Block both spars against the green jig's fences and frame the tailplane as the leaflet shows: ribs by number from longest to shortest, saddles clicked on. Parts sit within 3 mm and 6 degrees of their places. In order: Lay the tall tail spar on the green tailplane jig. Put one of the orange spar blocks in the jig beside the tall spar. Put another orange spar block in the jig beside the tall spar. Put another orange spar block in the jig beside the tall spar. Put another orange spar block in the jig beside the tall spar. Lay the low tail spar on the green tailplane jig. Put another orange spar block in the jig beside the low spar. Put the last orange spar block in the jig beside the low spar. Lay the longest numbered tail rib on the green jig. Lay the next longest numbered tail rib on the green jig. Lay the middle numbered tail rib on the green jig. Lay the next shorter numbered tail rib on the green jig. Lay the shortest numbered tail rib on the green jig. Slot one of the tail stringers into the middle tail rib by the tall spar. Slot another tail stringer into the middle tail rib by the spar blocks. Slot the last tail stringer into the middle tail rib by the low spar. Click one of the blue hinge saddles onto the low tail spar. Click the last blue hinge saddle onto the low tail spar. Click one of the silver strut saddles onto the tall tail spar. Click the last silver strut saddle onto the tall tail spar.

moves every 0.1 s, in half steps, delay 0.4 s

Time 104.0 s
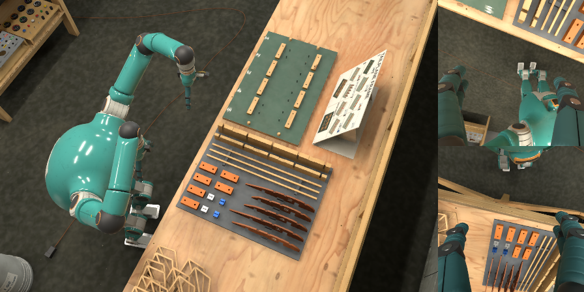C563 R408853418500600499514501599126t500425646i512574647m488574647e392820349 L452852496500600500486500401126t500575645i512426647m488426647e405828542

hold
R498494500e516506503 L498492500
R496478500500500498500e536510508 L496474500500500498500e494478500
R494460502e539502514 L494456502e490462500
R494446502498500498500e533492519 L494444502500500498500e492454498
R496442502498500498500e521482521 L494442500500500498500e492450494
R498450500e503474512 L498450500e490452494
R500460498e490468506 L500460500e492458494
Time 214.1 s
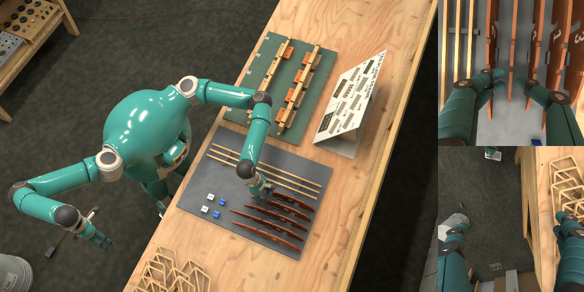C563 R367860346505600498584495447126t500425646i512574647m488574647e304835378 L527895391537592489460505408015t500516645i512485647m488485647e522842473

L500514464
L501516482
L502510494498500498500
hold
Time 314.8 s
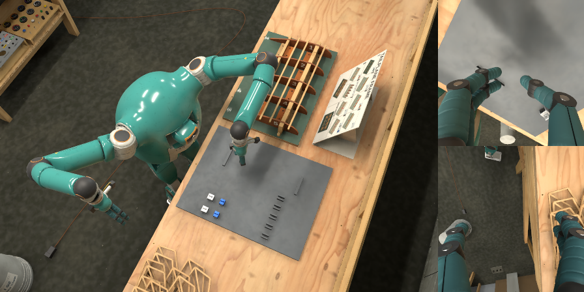C563 R378860370505600498584495447126t500425646i512574647m488574647e315835402 L500892436500600501525501403028t500523645i512478647m488478647e528821505

L470506441498462500500
L470506441500462500500
L473508439500462500500
L472512441498464500500
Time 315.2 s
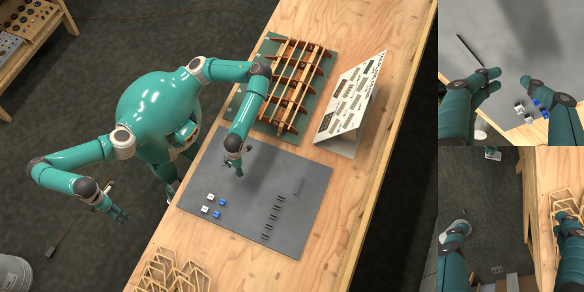C563 R378860370505600498585495447126t500425646i512574647m488574647e315835402 L495893425500600502548502412028t500523645i512478647m488478647e522820492

L472516443498464500500
L474518447500466498500
L478522451500470498500
L482528459498476500500
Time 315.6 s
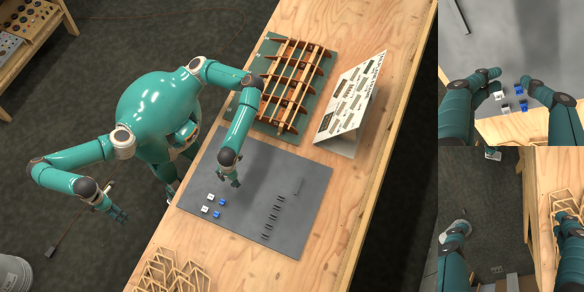C563 R378860370505600498584495447126t500425646i512574647m488574647e315835402 L489894411499600501571501430028t500523645i512478647m488478647e514822479

L485532469498482500500
L493530484498488500500
L496524494
L500514500
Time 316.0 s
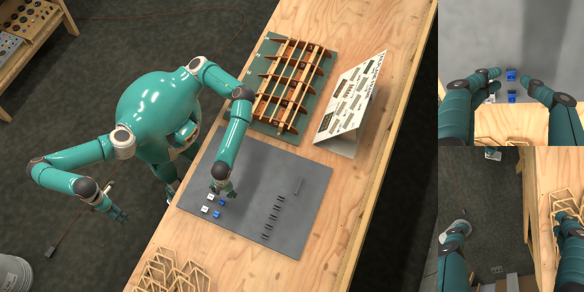C563 R378860370505600498584495447126t500425646i512574647m488574647e315835402 L483899398500600501588500452028t500523645i512478647m488478647e505826468

L500506500500500500500
hold
hold
L500516500500502500500
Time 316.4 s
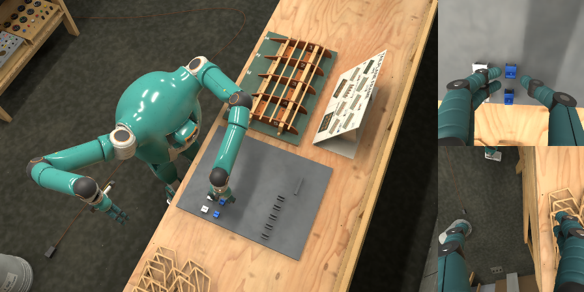C563 R378860370505600498584495447126t500425646i512574647m488574647e315835402 L481904395500600500591500459028t500523645i512478647m488478647e502830464

L500530500
L500534500500502500500
L500524500
L500514500
hold
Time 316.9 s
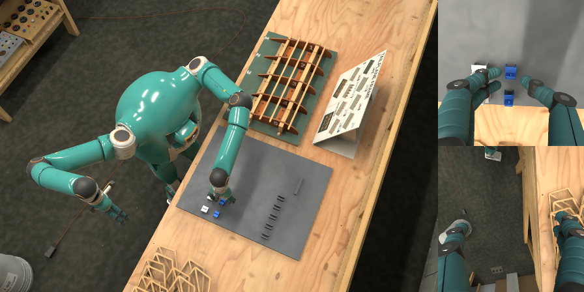C563 R378860370505600498584495447126t500425646i512574647m488574647e315835402 L481905395500600500591500459028t500523645i512478647m488478647e502831464

hold
hold
Lt500496501i500506500m500506500
hold
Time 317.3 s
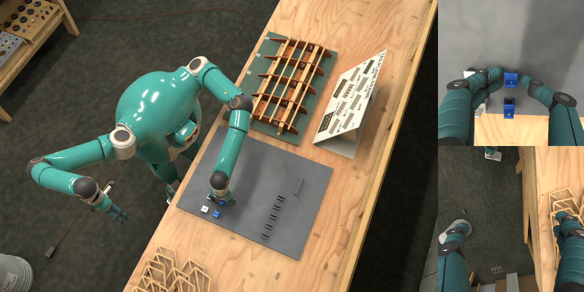C563 R378860370505600498584495447126t500425646i512574647m488574647e315835402 L481911395500600500591500458028t500523645i512478647m488478647e503833463

Lt500496500i500506499m500506499
Lt500497499i500502499m500502499
Lt500491497i500507498m500507498
Lt500482492i500514495m500514495
Lt500474487i500521491m500521491
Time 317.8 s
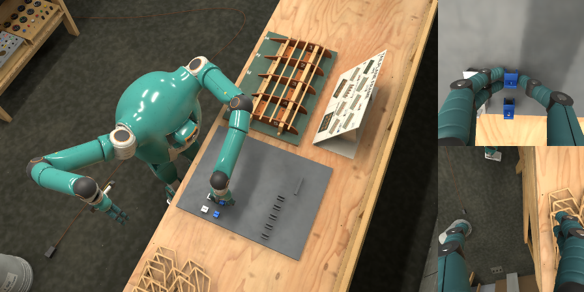C563 R378860370505600498584495447126t500425646i512574647m488574647e315835402 L481912395500600500591500458020t500519646i512483647m488482647e503833463

Lm500521491
Lm500520491
Lt500477488
hold
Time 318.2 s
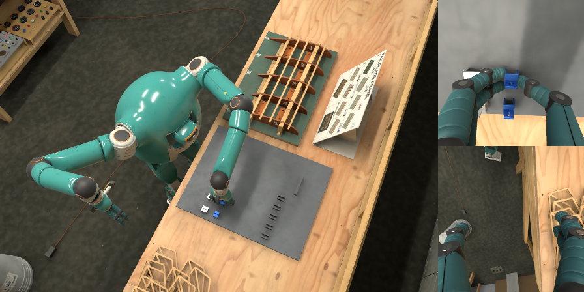C563 R378860370505600498584495447126t500425646i512574647m488574647e315835402 L481912395500600500591500458015t500516645i512485646m488485646e503833463

hold
L500496500
L500488500
L502472504
L504458510
L511448528e513458529
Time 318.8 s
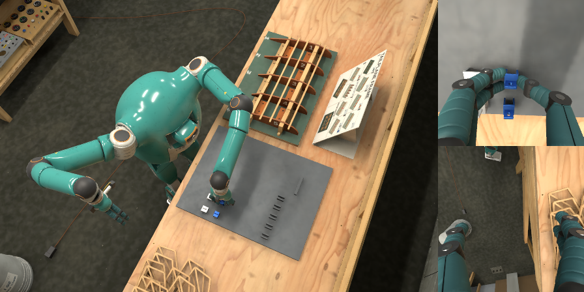C563 R378860370505600498584495447126t500425646i512574647m488574647e315835402 L481912395500600500591500458014t500516644i512485646m488485646e503833463

L520444553
L529450573
L534462588
L538474594
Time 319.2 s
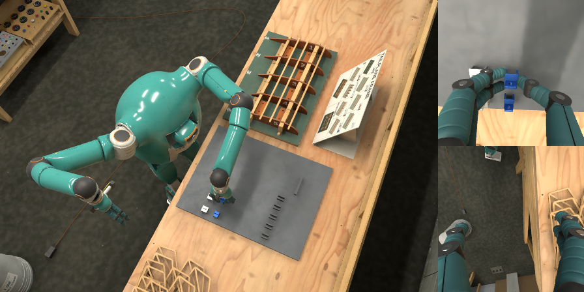C563 R378860370505600498584495447126t500425646i512574647m488574647e315835402 L482906396500600500591500458014t500516644i512485646m488485646e503830465

L538482596
L538488598502500502500
L540492600
L542496602e534488596
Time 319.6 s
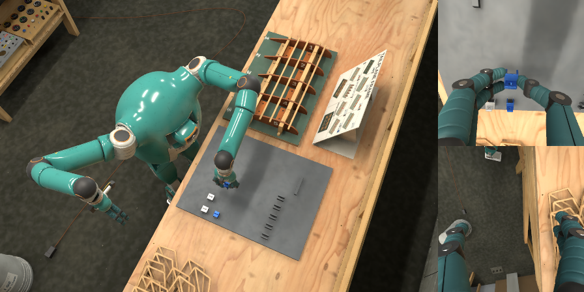C563 R378860370505600499584495447126t500425646i512574647m488574647e315835402 L487896411500600500591500458014t500516644i512485646m488485646e512819479

L542498602e530494599
L540500602e528502603
L542500604504500500500e521508611
L542500604e517516611
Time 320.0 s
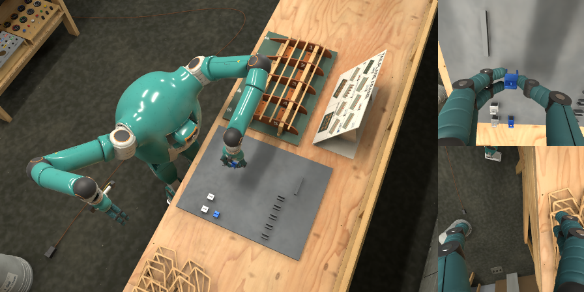C563 R378860370505600499584495447126t500425646i512574647m488574647e315835402 L495892432499600500591501458014t500516644i512485646m488485646e522815499

L542500604e509520616
L542500604e501526620
L540500602502500502500e493534620
L540500604e483540621
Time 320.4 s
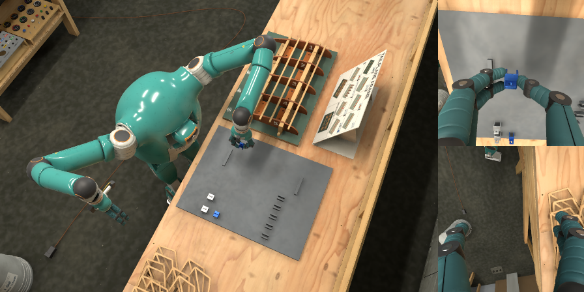C563 R378860370505600499584495447126t500425646i512574647m488574647e315835402 L504892455499600500591501458014t500516644i512485646m488485646e528815523

L542498604e475550617
L542500602
L542502604
L542498604
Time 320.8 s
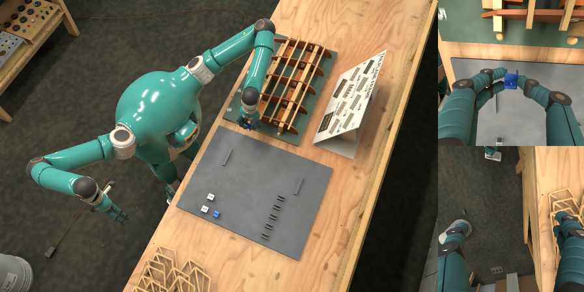C563 R378860370505600499584495447126t500425646i512574647m488574647e315835402 L512892475498600501591502458014t500516644i512485646m488485646e528821549

L542498602e446566584
L542500602502498500500
L542500604
L542498604502500500500
